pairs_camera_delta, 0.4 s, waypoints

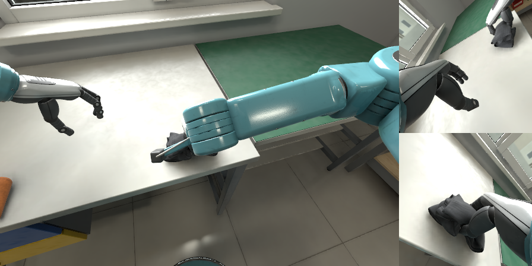R -19 35 452, 0 62 78, -19 -77 61, 9, tips 14 29 125, 21 54 125, 4 52 126. L -283 -28 404, 0 62 79, -63 61 -48, 57, tips 15 -11 125, 21 -83 125, 4 -83 125. Base. Head 0 52. Camera 1192, 0 -62 -79

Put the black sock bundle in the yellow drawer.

R: position x=+0 y=-18 z=-23 grip=-9 thumb thumb_x=+3 thumb_y=+22 thumb_z=-7 index index_x=-1 index_y=-13 index_z=-6 middle middle_x=+0 middle_y=-6 middle_z=-3 | L: position x=+0 y=+0 z=+0 grip=+1 thumb thumb_x=+0 thumb_y=+0 thumb_z=+0 index index_x=+0 index_y=+0 index_z=+0 middle middle_x=+0 middle_y=+0 middle_z=+0
